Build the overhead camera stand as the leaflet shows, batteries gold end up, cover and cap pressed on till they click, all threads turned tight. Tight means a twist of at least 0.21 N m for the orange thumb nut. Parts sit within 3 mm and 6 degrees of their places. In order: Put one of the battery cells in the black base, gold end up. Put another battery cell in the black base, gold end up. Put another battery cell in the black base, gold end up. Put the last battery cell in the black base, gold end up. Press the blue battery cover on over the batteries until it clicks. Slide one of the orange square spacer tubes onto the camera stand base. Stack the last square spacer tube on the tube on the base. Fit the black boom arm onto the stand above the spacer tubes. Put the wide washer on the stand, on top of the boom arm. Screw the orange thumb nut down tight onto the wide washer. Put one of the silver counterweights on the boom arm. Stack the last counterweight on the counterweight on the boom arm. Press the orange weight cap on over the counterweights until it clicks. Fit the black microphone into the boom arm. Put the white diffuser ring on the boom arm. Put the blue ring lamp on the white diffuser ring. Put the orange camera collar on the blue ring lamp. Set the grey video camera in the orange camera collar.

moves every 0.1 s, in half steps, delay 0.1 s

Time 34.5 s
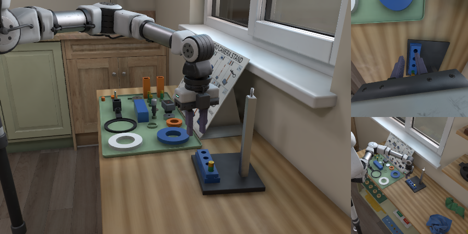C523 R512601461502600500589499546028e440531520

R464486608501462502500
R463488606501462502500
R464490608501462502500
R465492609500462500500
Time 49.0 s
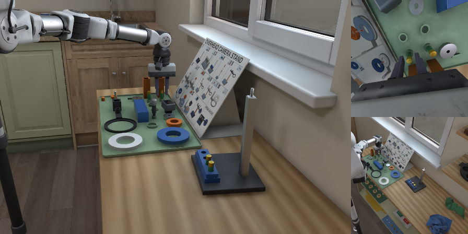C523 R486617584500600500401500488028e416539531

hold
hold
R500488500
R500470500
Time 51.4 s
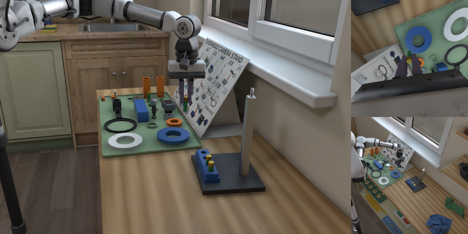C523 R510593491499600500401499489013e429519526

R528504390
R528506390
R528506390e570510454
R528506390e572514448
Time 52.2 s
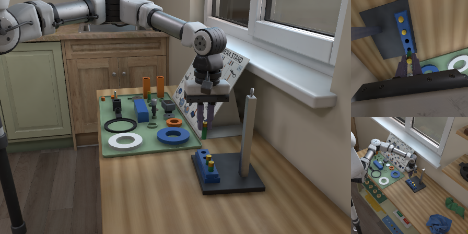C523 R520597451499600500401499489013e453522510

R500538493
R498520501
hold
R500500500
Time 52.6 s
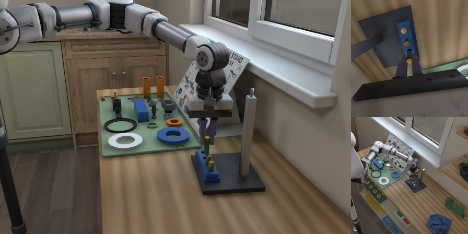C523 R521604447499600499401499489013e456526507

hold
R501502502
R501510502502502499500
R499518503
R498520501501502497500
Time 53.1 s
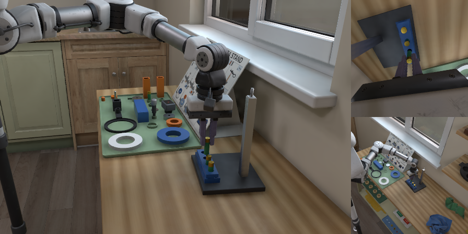C523 R521605447500600500401500489013e456526507

R500518500
R500518500
R500520500
R500526500
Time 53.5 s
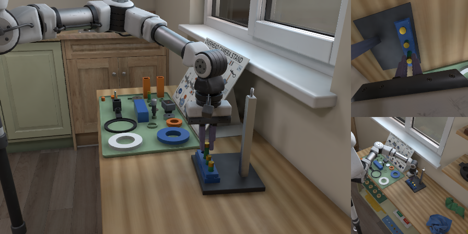C523 R521610447501600500401501490013e456529507

R500528500
R500520500
hold
hold
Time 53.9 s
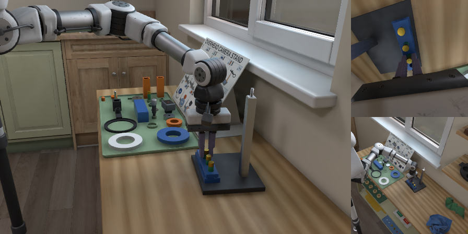C523 R521614447501600500401501490013e457531507

R500502500500500500515
hold
hold
hold
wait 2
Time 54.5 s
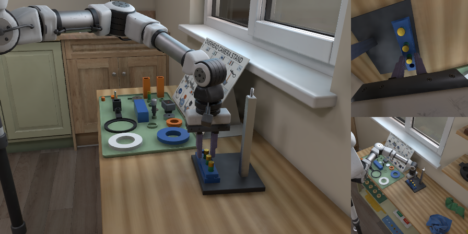C523 R521614447501600500401501490028e457531507

R501496502
R501480502
R500462504
R492448518
R485446541
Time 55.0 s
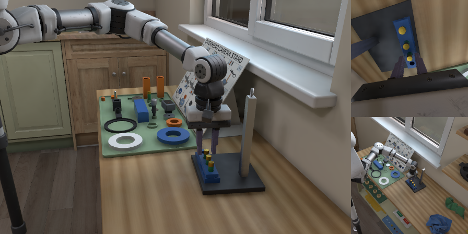C523 R521609448501600500401501490028e455527508

R475456571
R469472593
R464482603
R465484605e424494552
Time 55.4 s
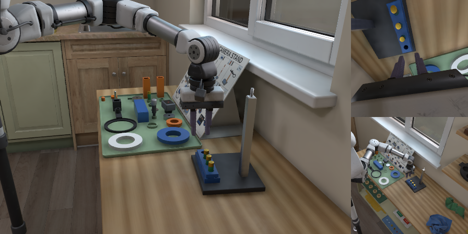C523 R517602460501600500401501490028e447523515

R465486605
R465488605
R463490606501502502500
R463492606
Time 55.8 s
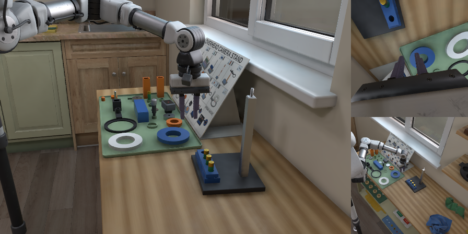C523 R509599481501600500401501490028e431521525

R463494606
R465496605
R465498605
R462500604
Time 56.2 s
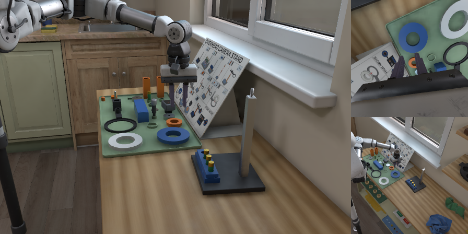C523 R501597505501600500400501491028e414520531

R463502606
R463504606500502500500
R465506605
R462508604
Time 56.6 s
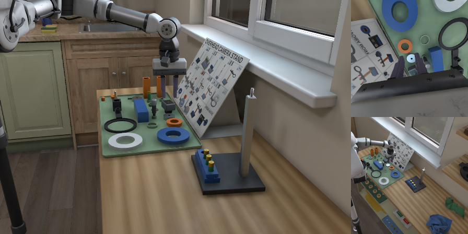C523 R493598527501600500400501492028e403520533

R464510603e464516505
R462510604e473518505
R465512605501500502500e476520503
R463512606e485514502
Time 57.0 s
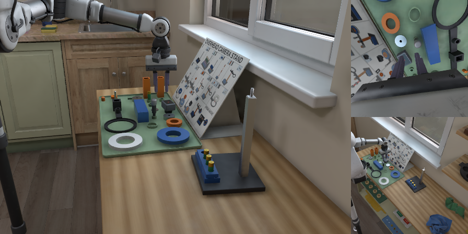C523 R486600545501600499400501492028e398523534

R462512604
R462510604500502500500
R464512600
R467514594
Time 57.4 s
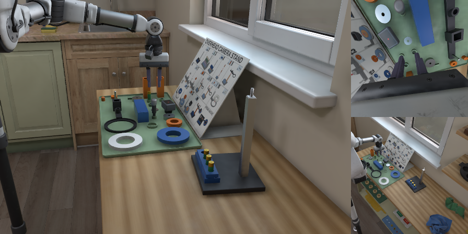C523 R478602569500600499400500493028e396527534

R477524567
R488530538
R495524515
hold
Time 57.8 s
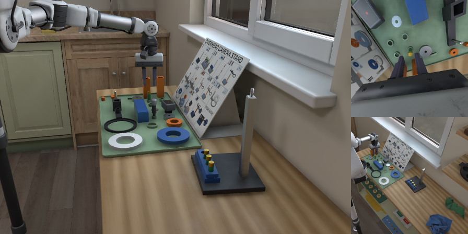C523 R473607581500600499400500493028e398531534

hold
hold
R500510500
R500524500502500499500
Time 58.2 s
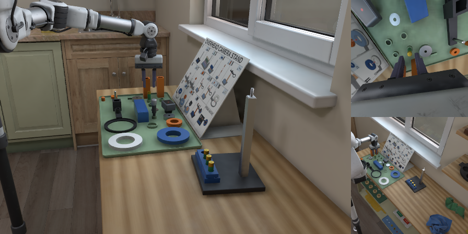C523 R473608581500600500400500493028e398531534

R500536500
R500538500
R500534500
R500526500
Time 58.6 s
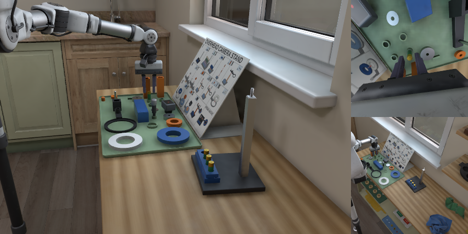C523 R473615581500600500400500493028e398535534

hold
hold
R500500500
R500500500500500500472
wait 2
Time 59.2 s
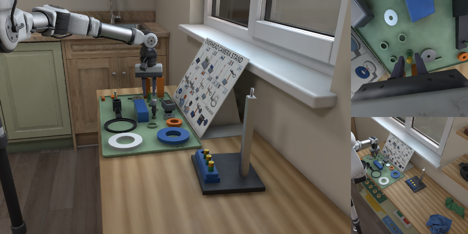C523 R473617581500600500400500493028e399536534

hold
hold
hold
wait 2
R500490500
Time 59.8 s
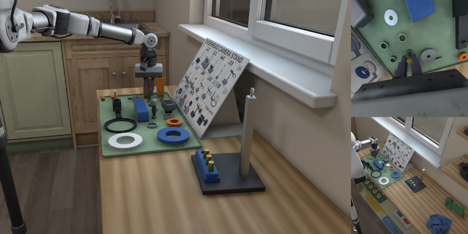C523 R473617581500600500400500493013e399536534

R500472500
R506452487
R515436466
R526434442
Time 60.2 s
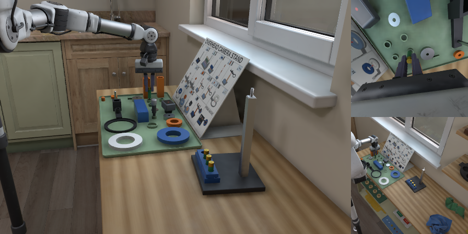C523 R474610579500600500400501493013e398533534

R534440424
R537450410498498501500
R539456405
R540462404
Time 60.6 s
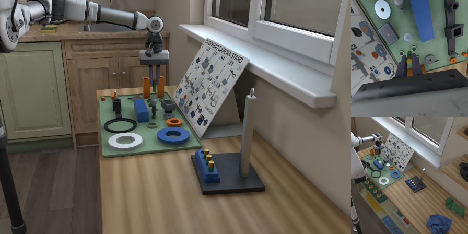C523 R482597561500600500400500492013e397522534

R539466402e517480497
R538472400
R539478398
R539484398
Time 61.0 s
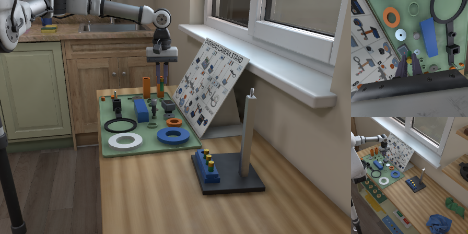C523 R489592544500600500400500492013e399519534

R538490396500498500500
R538496396
R537500394
R535504395
